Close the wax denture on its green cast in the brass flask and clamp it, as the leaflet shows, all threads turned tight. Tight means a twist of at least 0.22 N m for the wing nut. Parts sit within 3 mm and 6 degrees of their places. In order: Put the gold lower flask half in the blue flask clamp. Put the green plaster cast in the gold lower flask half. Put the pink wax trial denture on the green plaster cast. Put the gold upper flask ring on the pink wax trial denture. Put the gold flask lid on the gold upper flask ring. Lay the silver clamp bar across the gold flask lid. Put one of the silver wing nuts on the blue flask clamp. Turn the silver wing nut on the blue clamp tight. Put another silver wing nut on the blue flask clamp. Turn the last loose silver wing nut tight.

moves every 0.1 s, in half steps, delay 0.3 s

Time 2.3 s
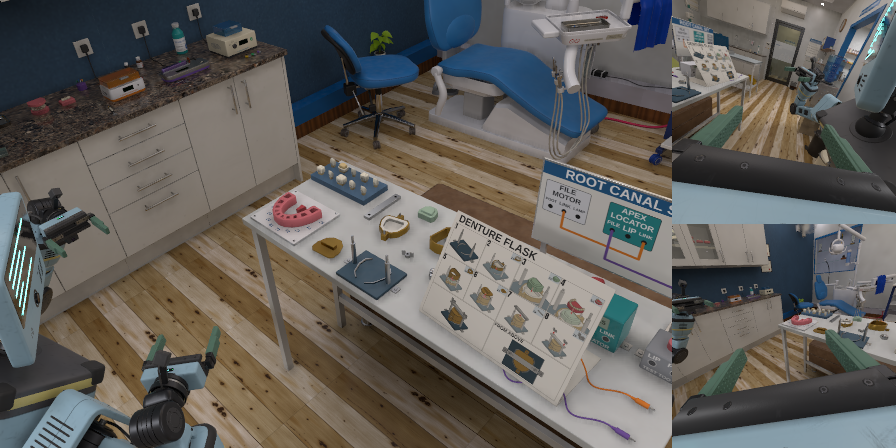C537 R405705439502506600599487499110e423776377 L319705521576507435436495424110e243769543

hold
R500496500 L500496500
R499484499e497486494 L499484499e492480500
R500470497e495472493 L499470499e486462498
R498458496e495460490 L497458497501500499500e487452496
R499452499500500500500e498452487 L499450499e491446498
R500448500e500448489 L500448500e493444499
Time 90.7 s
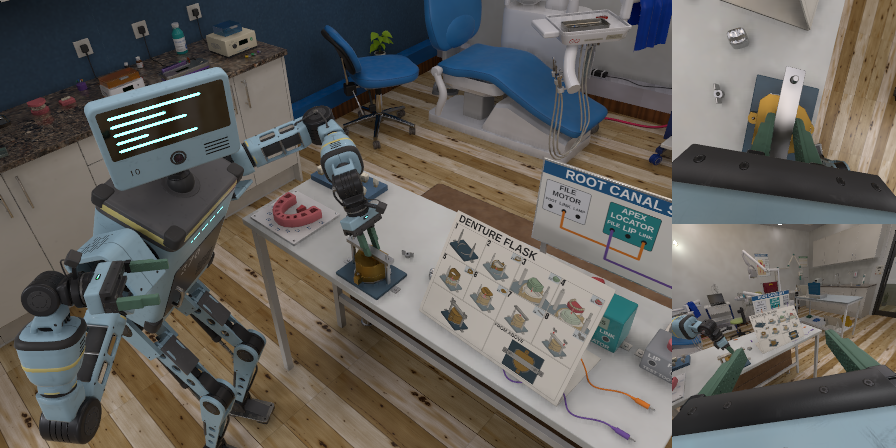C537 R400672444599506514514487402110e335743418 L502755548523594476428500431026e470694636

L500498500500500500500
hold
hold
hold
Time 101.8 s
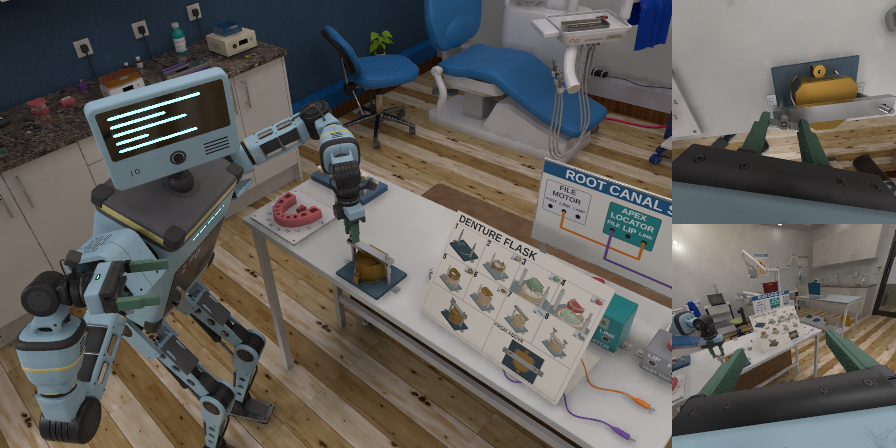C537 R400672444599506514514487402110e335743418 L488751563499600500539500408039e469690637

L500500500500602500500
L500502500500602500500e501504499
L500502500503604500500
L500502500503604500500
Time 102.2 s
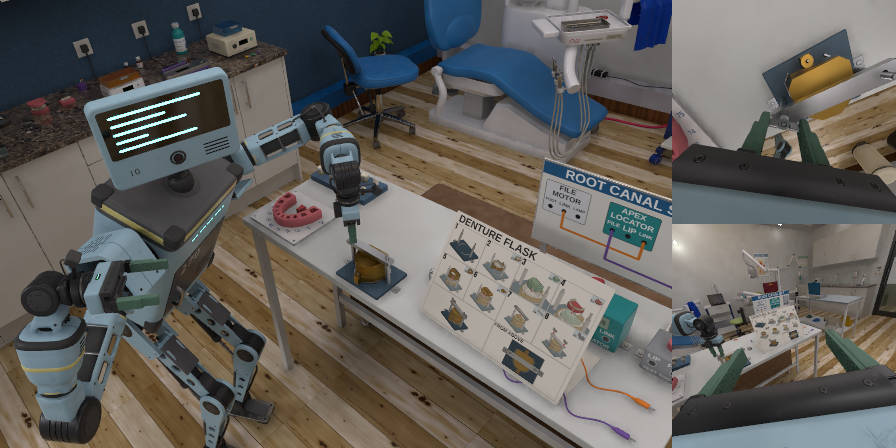C537 R400672444599506514514487402110e335743418 L488751563499600500498500400039e469691637

L500502500501604501500
L500502500500606500500
L500502500500606500500e501504499
L500502500501604501500
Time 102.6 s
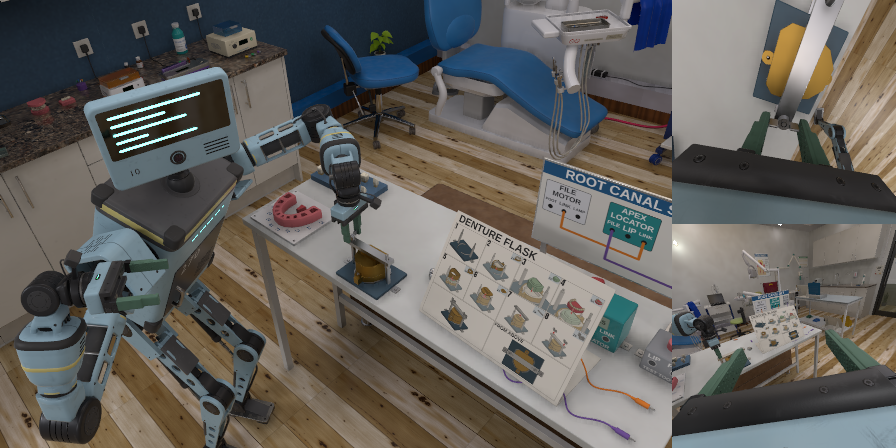C537 R400672444599506514514487402110e335743418 L488751563500600500429499430039e470693638

L500502500500602500500
L500502500500604500500
L500502500501606501500e501506499
L500502500501604501500
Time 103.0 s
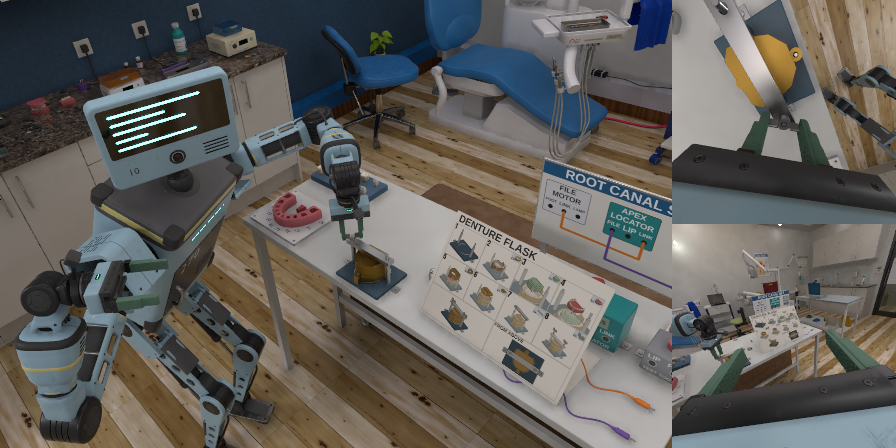C537 R399672444599506514514487402110e336743418 L488751563500600500400500501039e470695638

L500502500500604500500
L500502500501596501500
L500502500503560500500
L501502499500522500500
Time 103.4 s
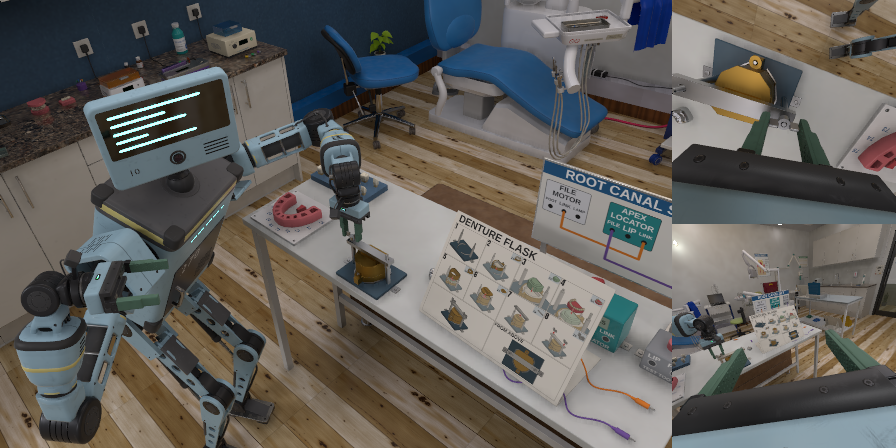C537 R399672444599506514514487402110e335743418 L488751563500600499430500572039e470697638

Le500496500
hold
hold
L500502500500500500513
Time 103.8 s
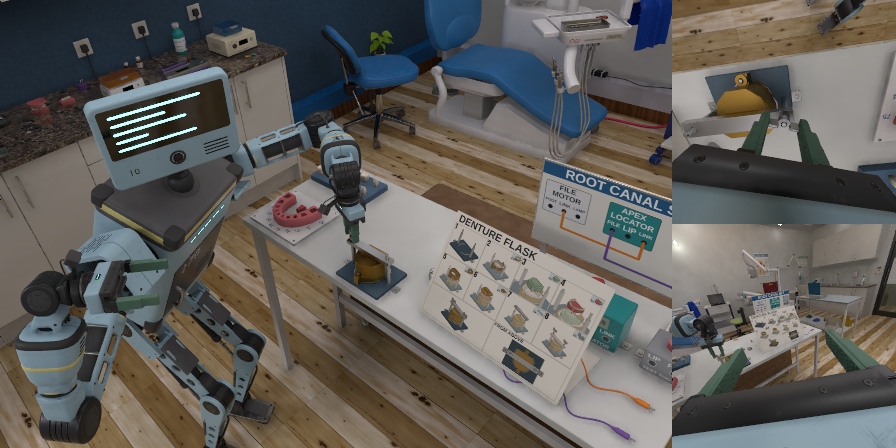C537 R399672444599506514514487402110e335743418 L488751563500600500461500592039e471698638

hold
hold
hold
hold
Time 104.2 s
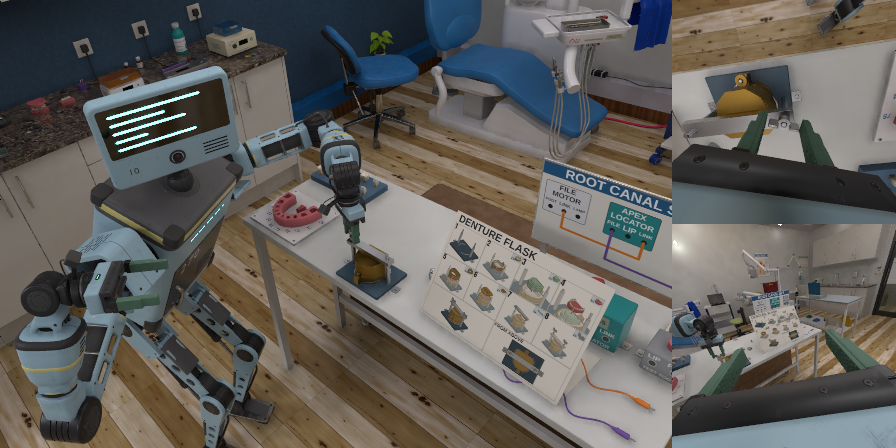C537 R400672444599506514514487402110e336743418 L488751563500600500461500592052e470698638

hold
L497500497500498500500
L475500488500490500500
L453500484500480500500
L454500506500476500500
L466500534500476500500
L478500545500474500500
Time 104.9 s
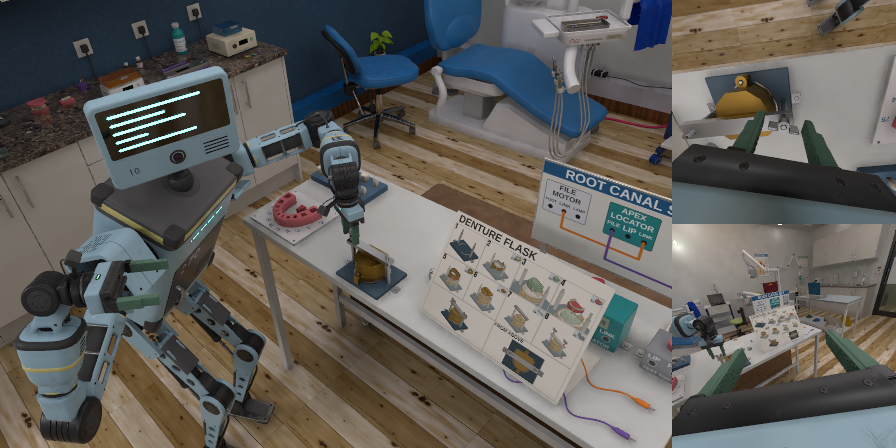C537 R400672444599506514514487402110e336743418 L486751562500600500458500591052e471698637

L486500542500474500500
L501500531500476500500e486496530
L517500523500476500500e490494520
L524500522500476500500
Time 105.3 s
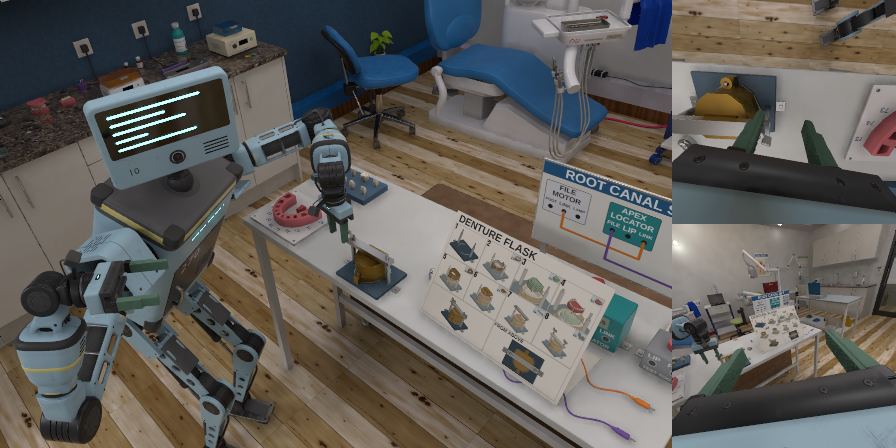C537 R400672444599506514515487402110e336743418 L478751567500600500442500581052e468698643

L526500522500476500500
L531500507500476500500
L533500487500476500500
L527500471500474500500
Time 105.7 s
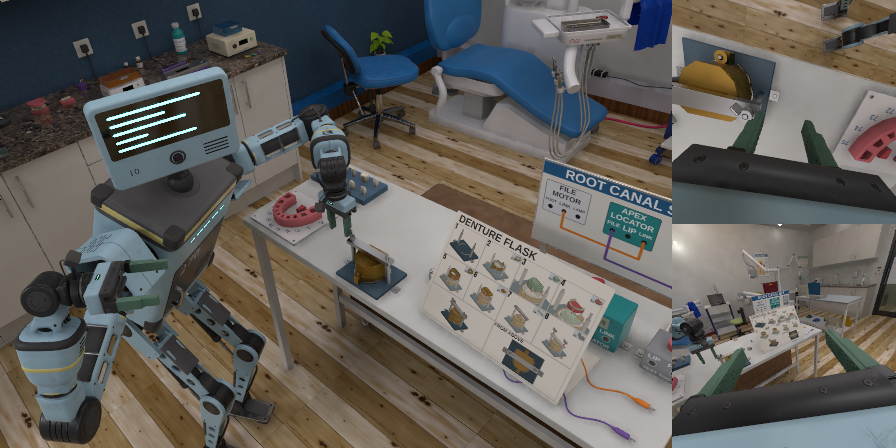C537 R399672444599506514514487402110e335743418 L480751573500600499428500569052e466697649

L520500461501474499500
L504500457501476499500
L488502459499476499500
L480502457499476499500
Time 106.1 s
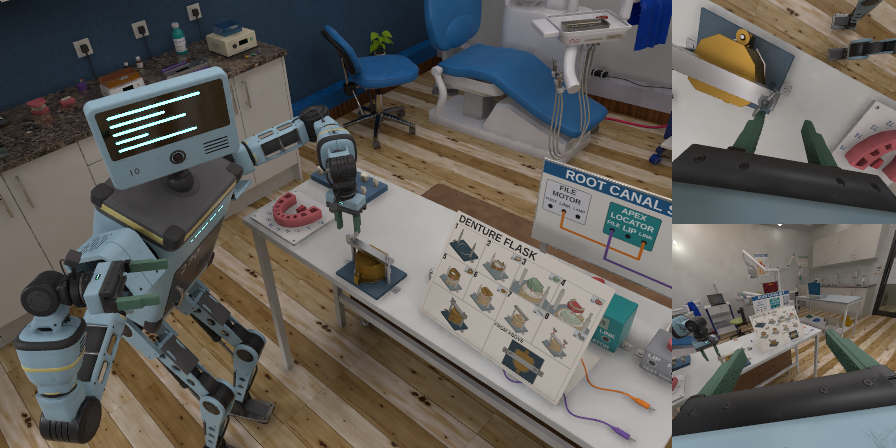C537 R399672444599506514514487402110e335743418 L486751571500600500416500554051e467697646

L476500459500476500500
L468500473500476500500e503488481
L461500489499476499500e498486496
L461500505499476499500
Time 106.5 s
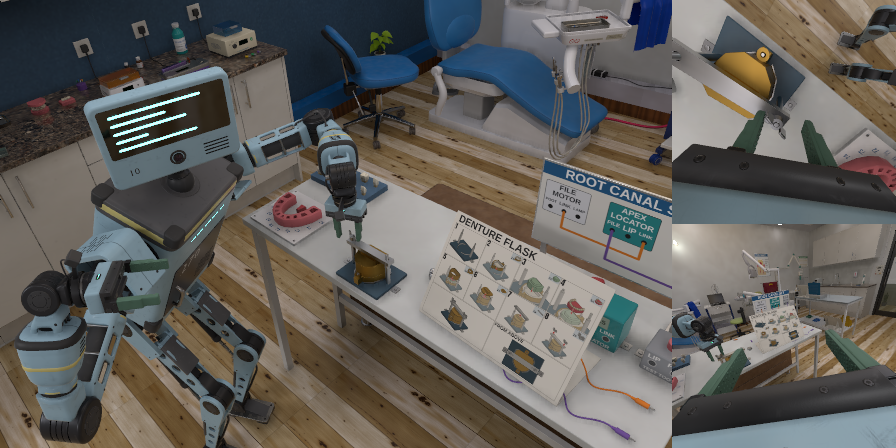C537 R400672444599506514514487402110e335743418 L485751562500600500407500538052e470697638

L468500517500476500500
L481500526500476500500
L496500531499476501500
L504500534499476501500
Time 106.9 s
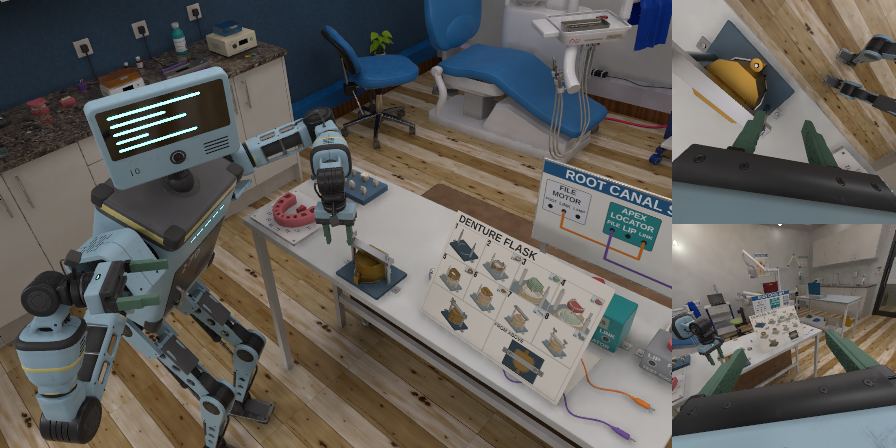C537 R400672444599506514514487402110e335743418 L477751559501600500402501520052e470694636

L509500535500474500500
L522500526501474499500
L536500511500476500500
L541500494501476501500
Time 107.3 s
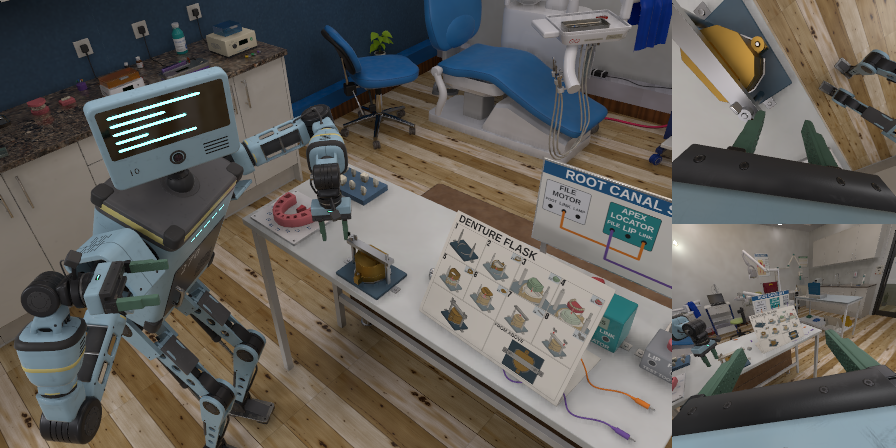C537 R400672444599506514514487402110e335743418 L475751565500600499400500502052e468695642

L539502481500474500500
L530502468501476499500
L518500460501476499500e512486457
L512500454499476499500
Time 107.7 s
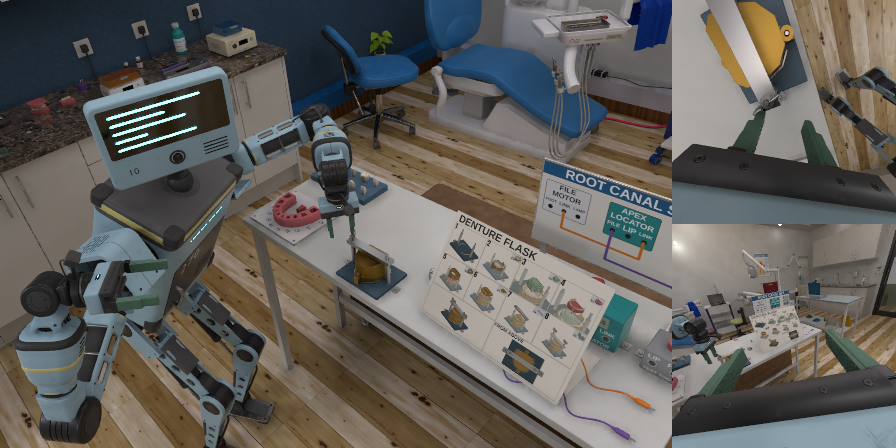C537 R399672444599506514514487402110e335743418 L481751568500600500402500483051e468696643

L508500453499476499500
L491500459499476499500
L476500467499476499500
L467500480500476500500
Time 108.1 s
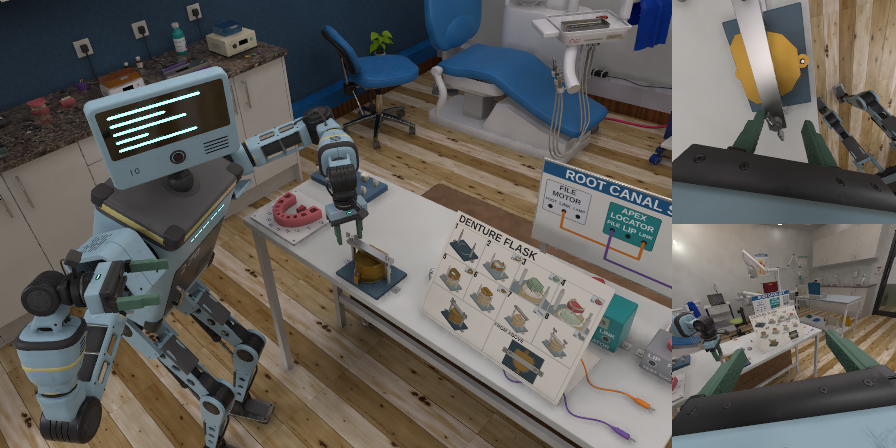C537 R400672444599506514514487402110e335743418 L486751560500600500407500464052e471694635

L463500493500476500500
L469500510500476500500
L478500521500476500500
L483500528500476500500
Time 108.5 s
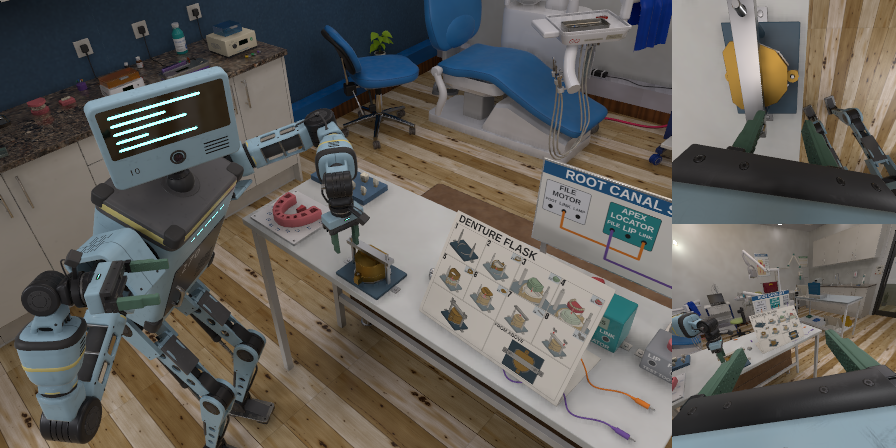C537 R400672444599506514514487402110e335743418 L482752553501600500415501448052e472693629

L487500532500476500500
L503500532500474500500
L523500532500474500500
L536500523500476500500
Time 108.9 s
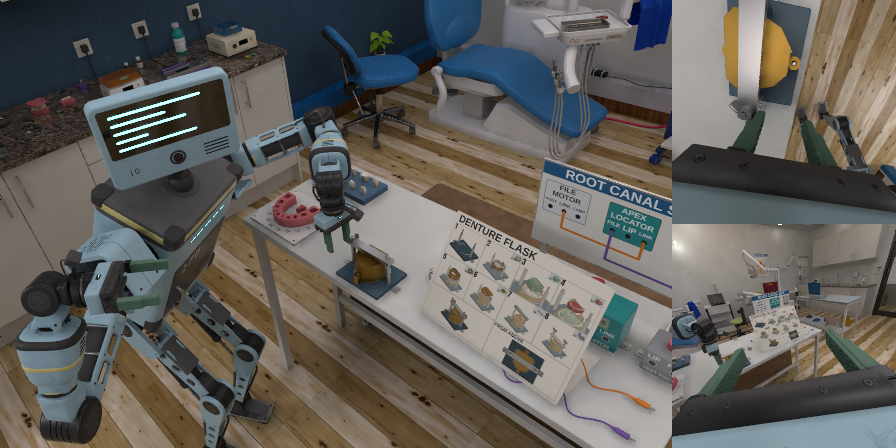C537 R400672444599506514514487402110e335743418 L477752556501600500426501433052e471692633

L543500509500476500500e499496501
L544500494500474500500
L539500481500476500500
L537500474501476499500
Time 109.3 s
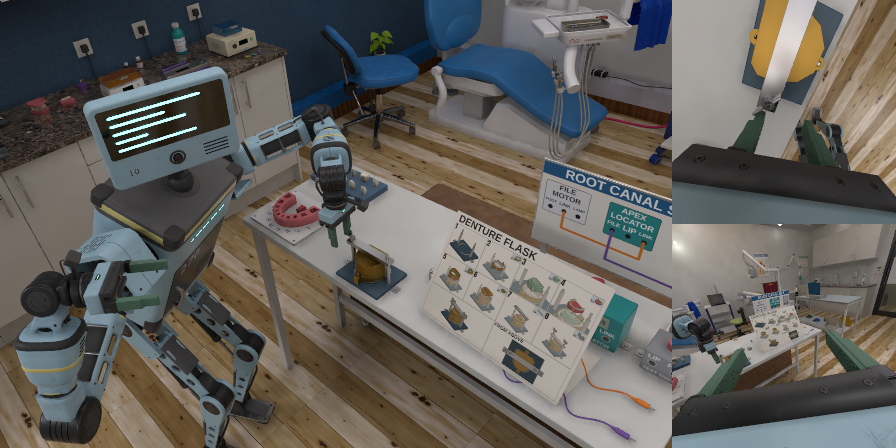C537 R400672444599506514514487402110e335743418 L480752562501600500440501420051e469693638

L534500469501476499500
L518500462499476499500
L502500459499476499500
L486500465499476499500
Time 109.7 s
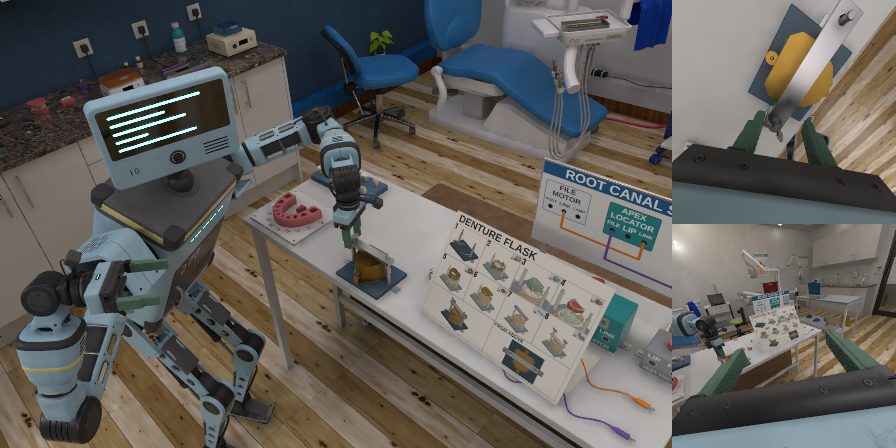C537 R400672444599506514514487402110e335743418 L489752559501600500456501410052e471693633

L473502476499476499500
L470500489500476500500
L470500500500476500500
L468500508500476500500e495488512
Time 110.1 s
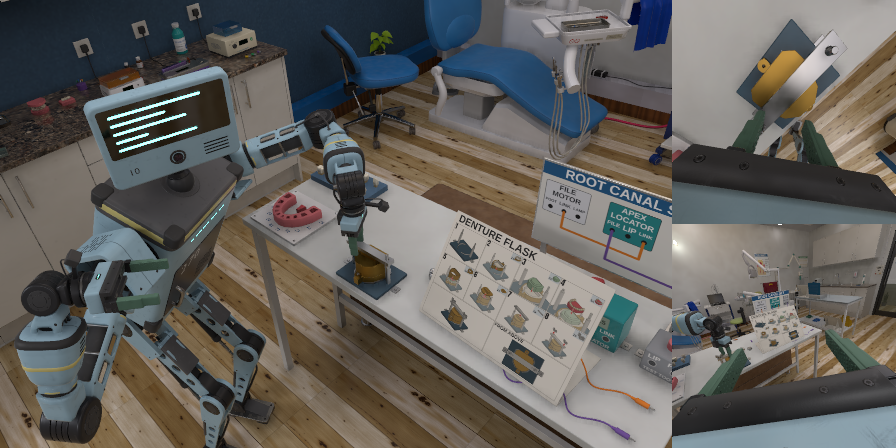C537 R400672444599506514514487402110e335743418 L490752551501600500473501404052e472692626

L470500518500474500500
L484500529500474500500
L500500538500476500500
L516500539500476500500
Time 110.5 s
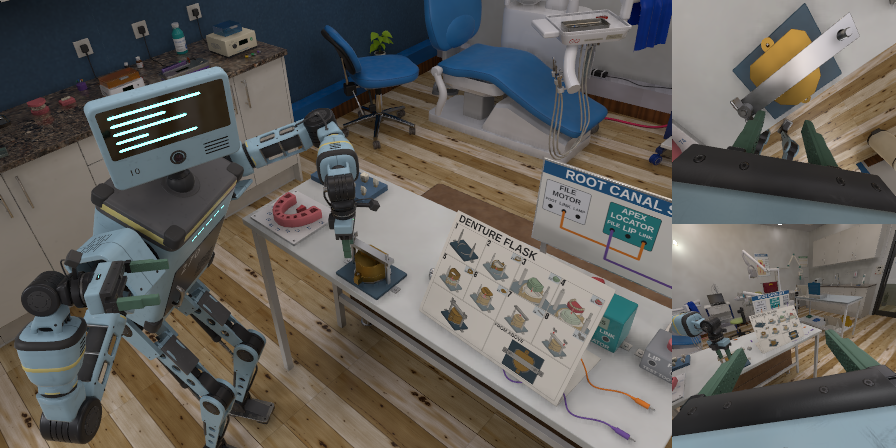C537 R400672444599506514514487402110e335743418 L484752551501600501491501400052e472690626

L528500534500476500500
L538500524500476500500
L537502515501476501500
L518502513
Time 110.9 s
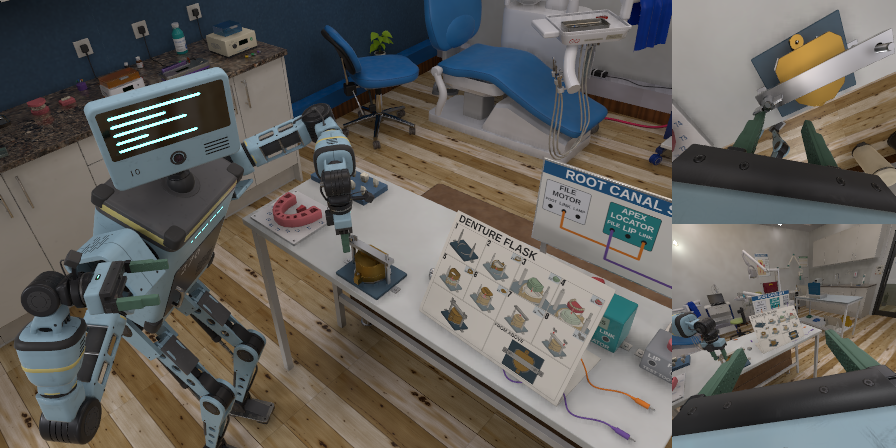C537 R400672444599506514514487402110e335743418 L483752557501600500510500401051e470690633

L494500516500496500500
L488498510
hold
hold
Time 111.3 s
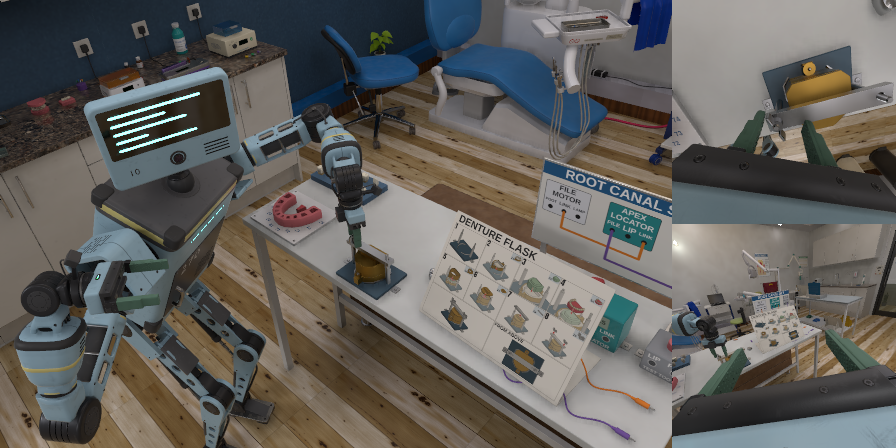C537 R400672444599506514514487402110e335743418 L490752562500600501526501403052e470691635

hold
hold
L500500500500500500467
hold
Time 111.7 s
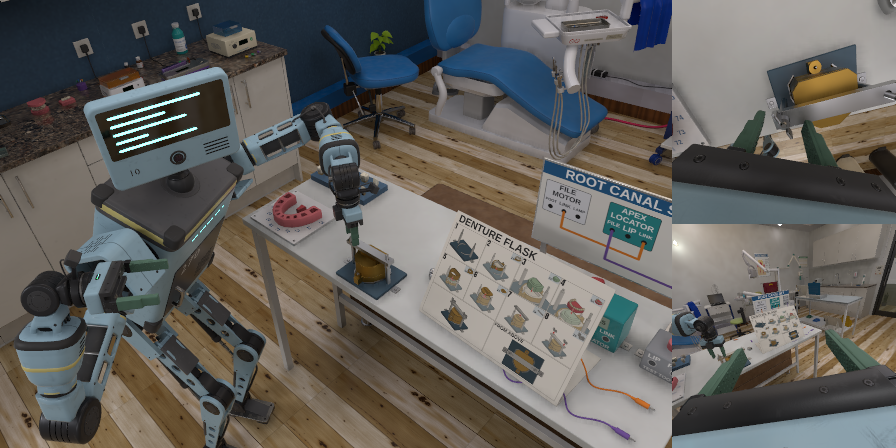C537 R400672444599506514514487402110e335743418 L488752563501600501526500403052e469691637

hold
hold
hold
hold
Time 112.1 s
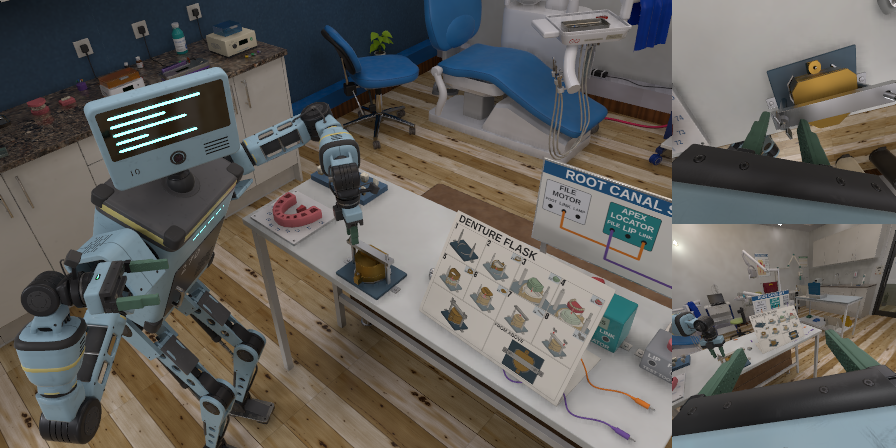C537 R400672444599506514514487402110e335743418 L488752563501600501526500403032e469691637

L500500500
hold
L500500500500508500500
L500500500500546500500
L500500500501584501500e500500500
L501500499501604501497
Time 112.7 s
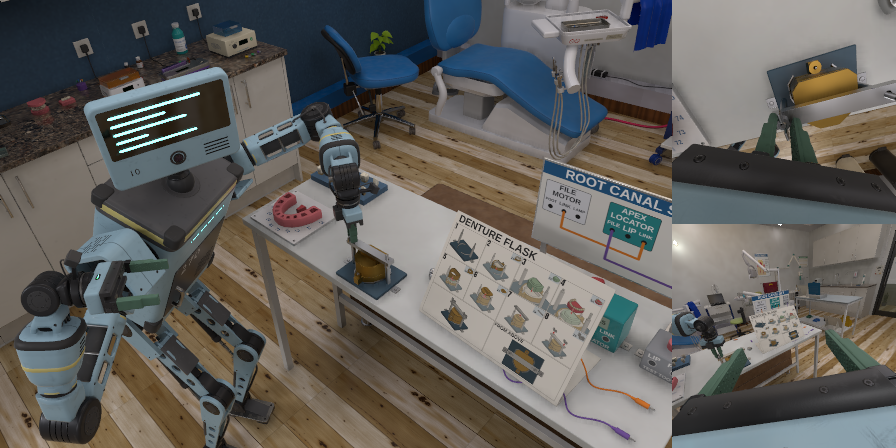C537 R400672444599506514514487402110e335743418 L488752563501600501526501403019e469691637

L501500499501608501509
L500500500501608501500
L500500500501608501500e501508501
L500500500501606501500
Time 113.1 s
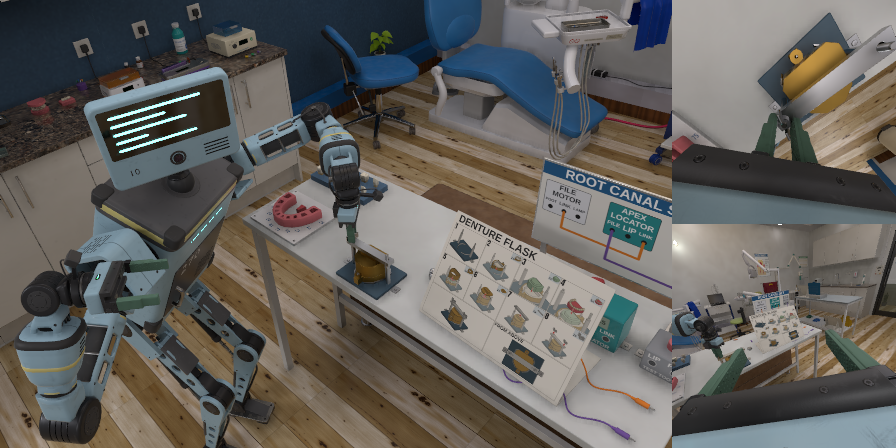C537 R400672444599506514514487402110e335743418 L488752563501600501473501404018e469692637

L500500500501604501500
L500500500501586501500
L500500500501564501500e500500500
L500500500500546500500
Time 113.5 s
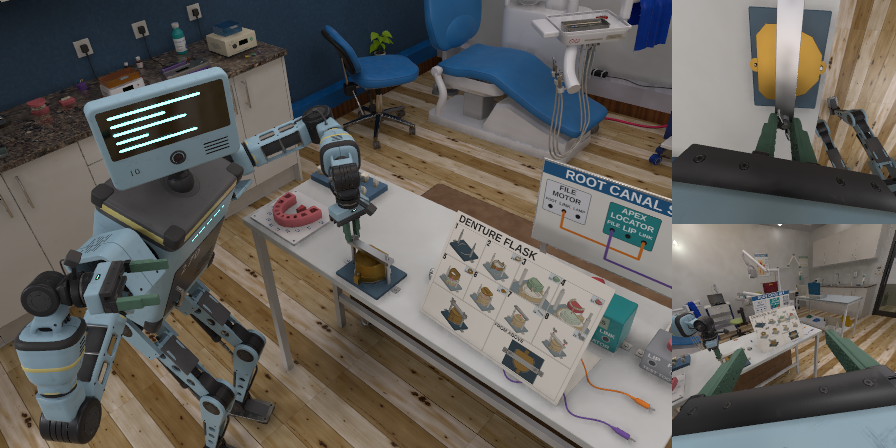C537 R400672444599506514514487402110e335743418 L488752563501600501412501453019e470694637

L500500500500536500500
L500500500501530501500
L500500500501528501500
L500500500500528500500
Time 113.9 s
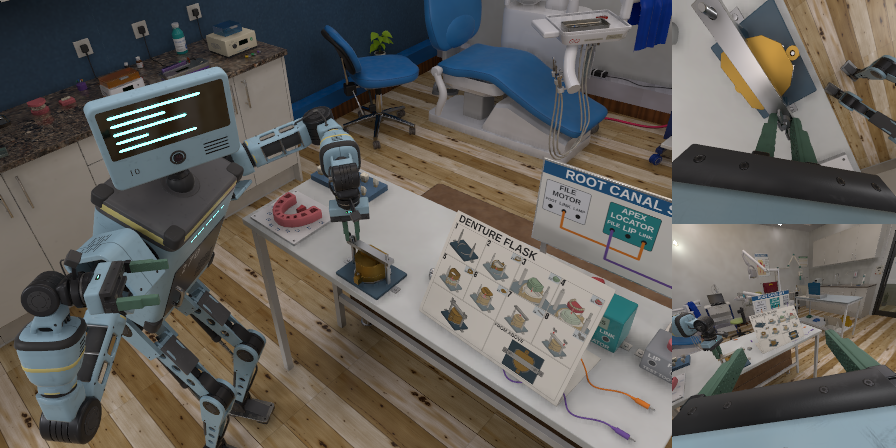C537 R400672444599506514514487402110e335743418 L488752563501600501400501504019e470695637

L500500500500528500500
L500500500500528500500
L500500500500530500500
L500500500500530500500
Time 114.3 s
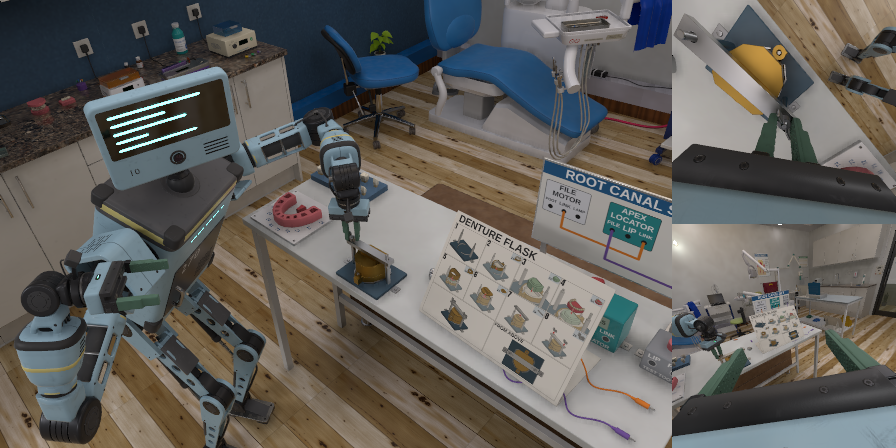C537 R400672444599506514514487402110e335743418 L488752563501600501403501526019e470696637

L500500500503530500500
L500500500503530500500e500494497
L500500500500528500500
L500500500500522500500
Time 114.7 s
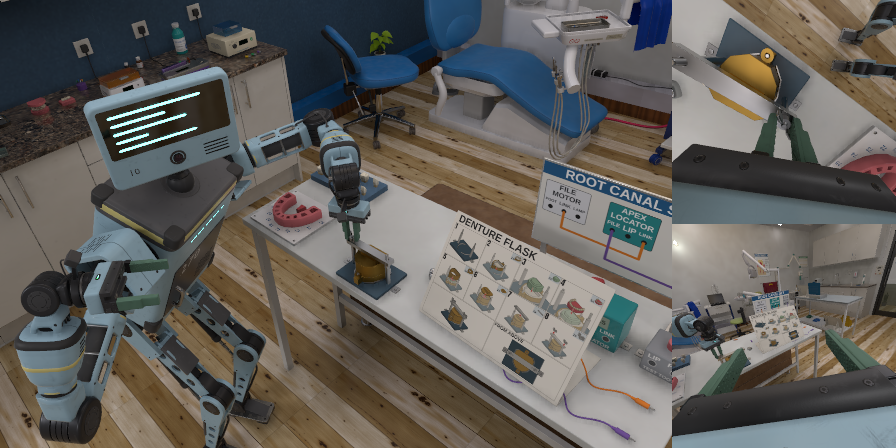C537 R400672444599506514514487402110e335743418 L488752563501600500411501546020e470697638

L501500501500516500500
L501500501500512500497
L501500501500510500500
L500500500501512499500
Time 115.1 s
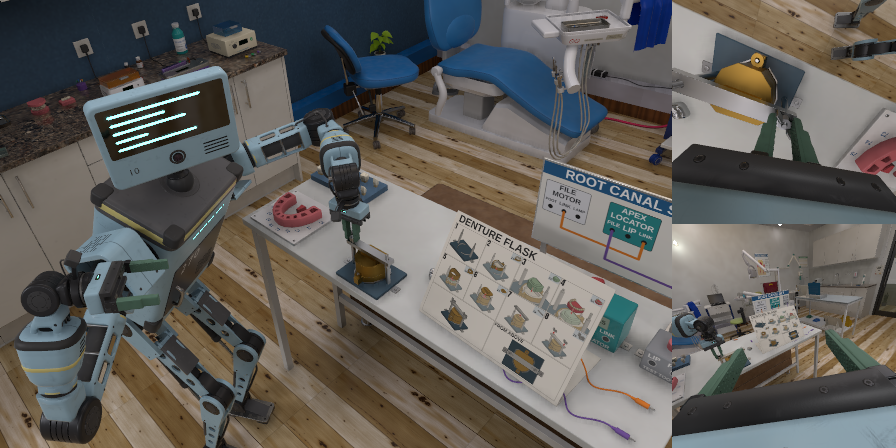C537 R400672444599506514514487402110e336743418 L488752563501600501421500562020e470696637

L500500500501512499500
L501500501500512500500
L500500500500498500500
hold
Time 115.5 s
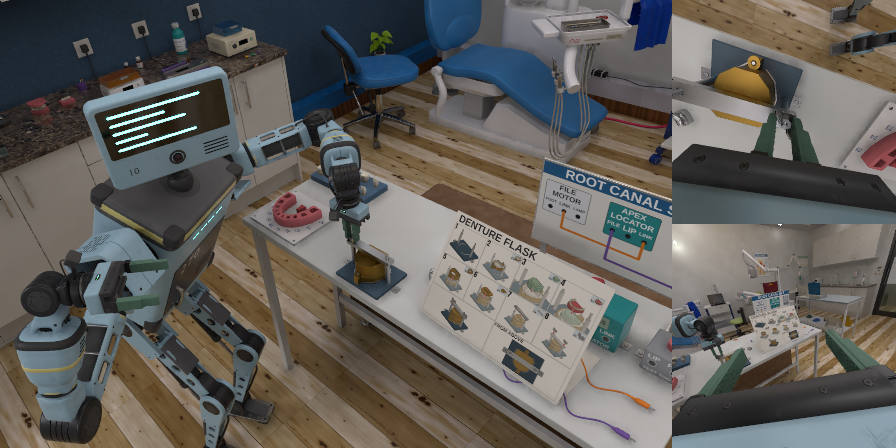C537 R400672444599506514514487402110e336743418 L488752563501600501426500567021e470697637

hold
hold
hold
L506478514493496502514
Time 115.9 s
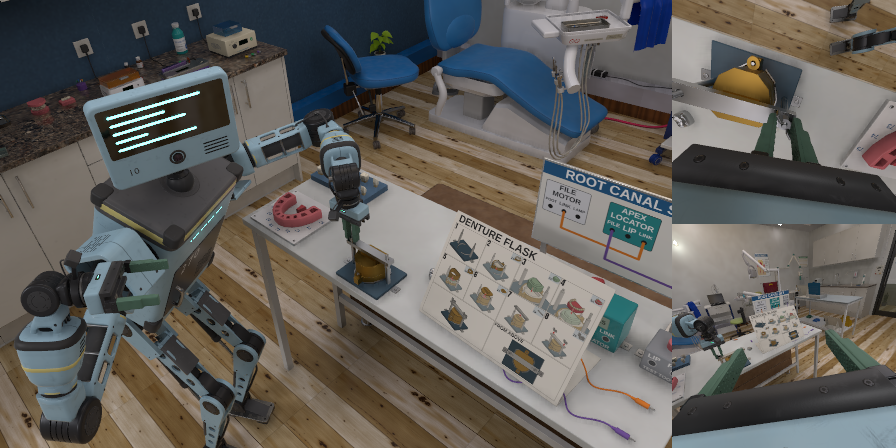C537 R400672444599506514514487402110e336743418 L488752563501600501426500567020e470697637

L514458529485492508500
L523458546476488511500
L528480555474486514500
L531492558471484514500
L529494557471482514500
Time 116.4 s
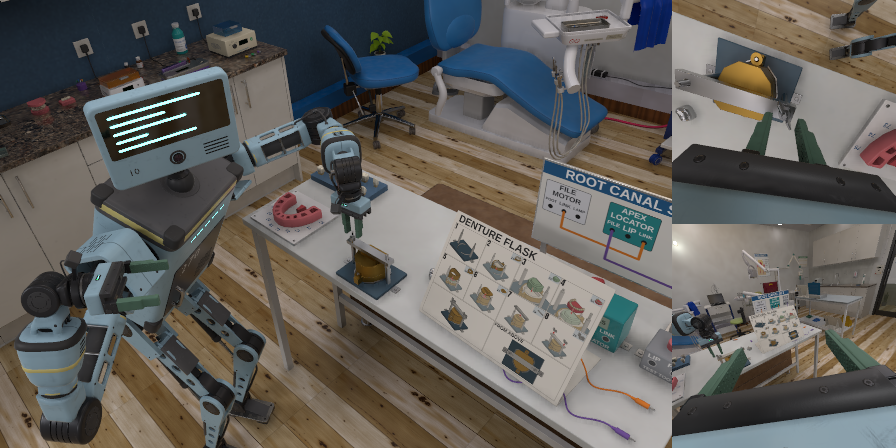C537 R400672444599506514514487402110e336743418 L489747566498600495424502565034e469696642

L528496558472482513500
L529496557472484513500
L531498558471482514500e465514547
L531498558471482514500
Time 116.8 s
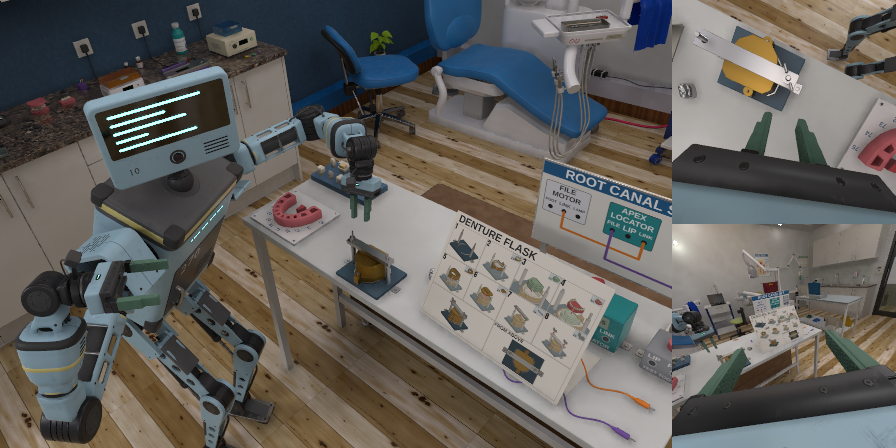C537 R400672444599506514515487402110e336743418 L496744578490596474416506554034e462702657

L531498558471482514500
L532498557471484514500
L532498557471484514500
L532504557472482513500
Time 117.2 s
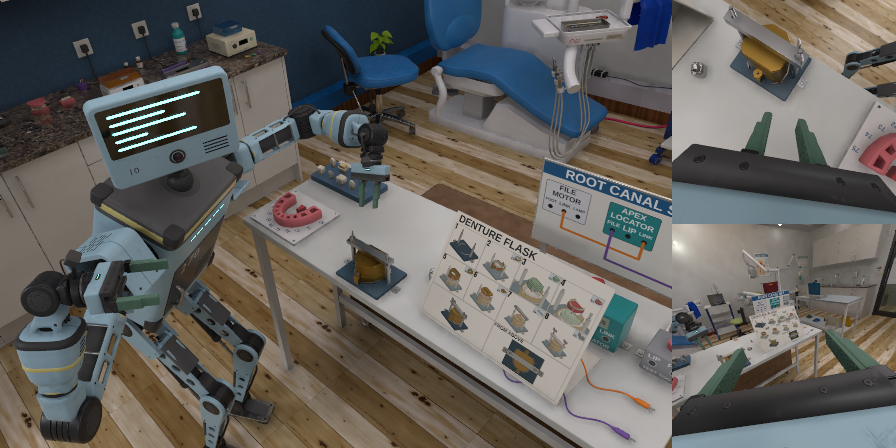C537 R400672444599506514514487402110e336743418 L502743590486587452409508541034e454705668

L532516559472482513500
L531530558472484513500
L526552546476486511500
L520570532485490508500
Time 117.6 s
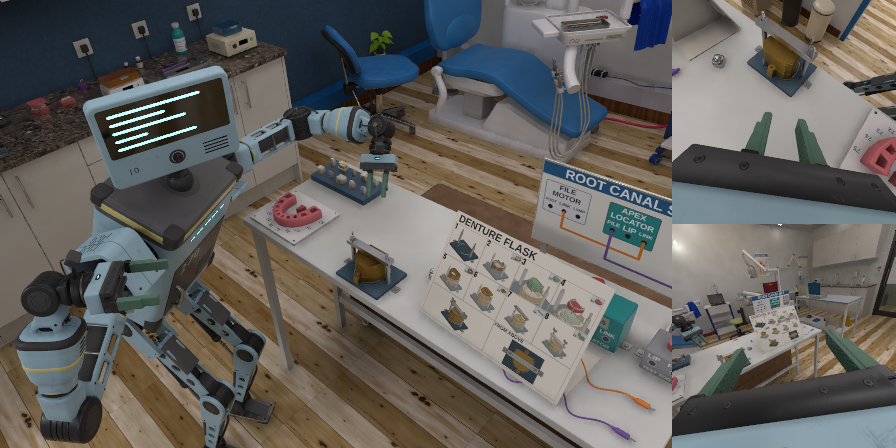C537 R400672444599506514514487402110e336743418 L510743603485572433404505527034e449709673

L509570517493494505500
L503556506
L500532500500500500500
hold
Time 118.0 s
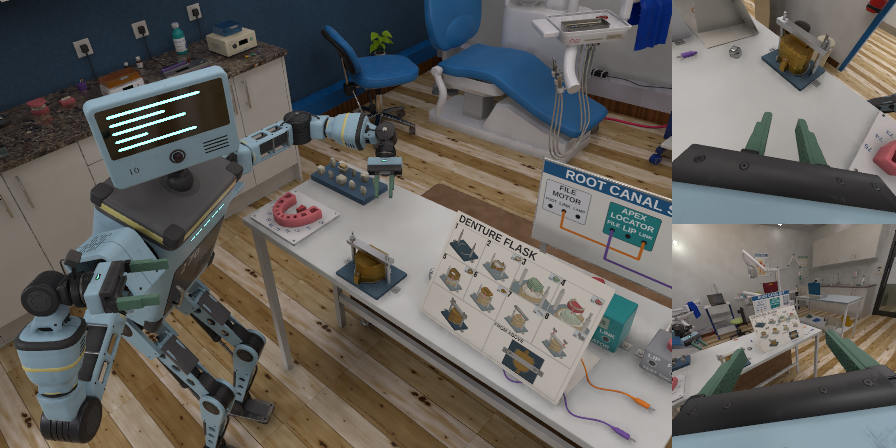C537 R400672444599506514514487402110e336743418 L515754613487558420401501517034e448714674

hold
hold
B501499500
B506498502
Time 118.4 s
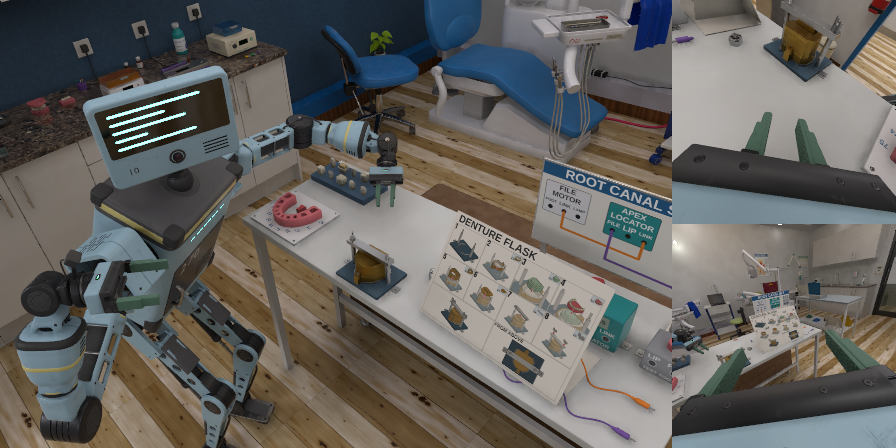C537 R400672444599506514514487402110e336743418 L516761614487557419401500516034e449717673

L500500500 B512496503
B519493505
B525490507
B531488509
B536486510
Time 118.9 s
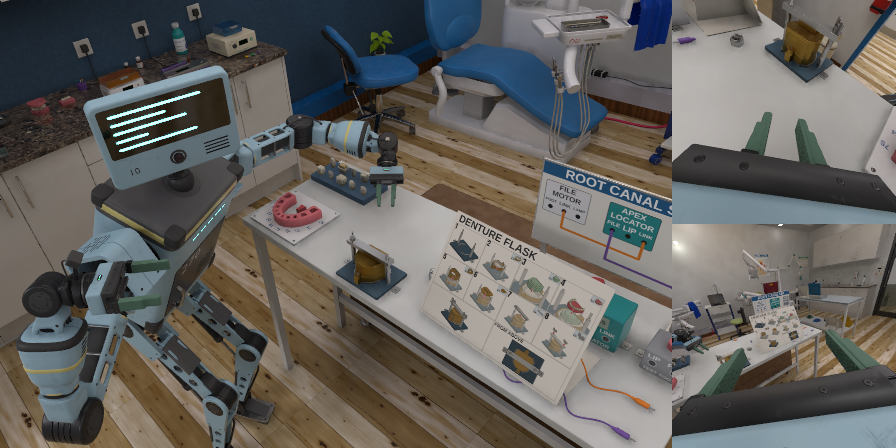C537 R402671443599506514515487402110e338743417 L517761613488558419401500515034e450717672

B542485511
B547483513
B551481514
B555480515
